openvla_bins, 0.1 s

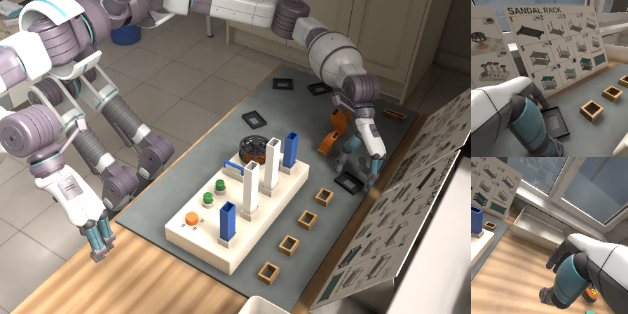R -289 164 1057, -2 73 68, 67 51 -54, 45, tips 22 26 153, 30 90 155, 6 91 155. L 333 57 1483, -35 85 40, -63 -53 56, 55, tips 22 -6 153, 21 -109 155, 9 -54 93. Base. Camera 1077, 1 -73 -68

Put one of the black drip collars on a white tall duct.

128 128 128 128 128 128 96 128 128 128 128 128 128 128 128 128 128 128 128 128 128 128 116 128 126 128 128 128 128 128 128 128 128 128 128
